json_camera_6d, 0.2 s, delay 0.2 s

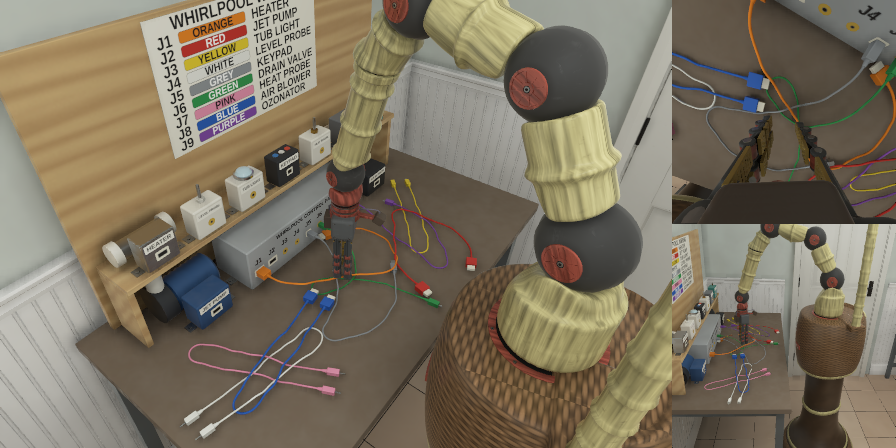R 20 103 1208, 0 76 64, 16 -64 75, 37. Base. Camera 1777, -1 -77 -64
{"arm": {"position": [0.020, 0.103, 1.208], "rotation": [-0.986, -0.108, 0.124, 0.165, -0.635, 0.755], "gripper": 0.037}, "base": [0.000, 0.000, 0.000]}

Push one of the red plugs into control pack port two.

{"arm": {"position": [0.120, 0.084, 1.230], "rotation": [-0.950, 0.204, -0.237, -0.313, -0.613, 0.726], "gripper": 0.037}, "base": [0.000, 0.000, 0.000]}
